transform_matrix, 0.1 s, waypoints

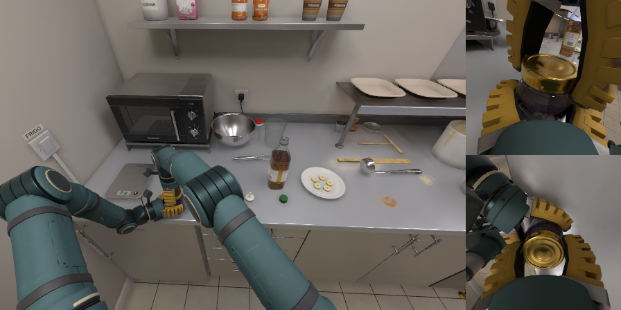R 558 259 96, -4 3 -100, 100 3 -4, 56. L 562 254 52, 61 -78 -14, -79 -62 0, 65. Camera 93 3 713, 76 3 -65, 4 -100 0
right matrix: -0.026 0.999 -0.039 0.558 0.999 0.027 0.026 0.259 0.027 -0.038 -0.999 0.096; gripper: 0.056
left matrix: 0.087 -0.787 0.611 0.562 -0.104 -0.617 -0.780 0.254 0.991 0.004 -0.136 0.052; gripper: 0.065

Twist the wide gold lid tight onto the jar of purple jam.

right matrix: -0.011 0.999 -0.048 0.558 1.000 0.012 0.024 0.259 0.024 -0.048 -0.999 0.090; gripper: 0.033
left matrix: 0.090 -0.778 0.622 0.564 -0.104 -0.628 -0.771 0.252 0.990 0.005 -0.137 0.052; gripper: 0.042
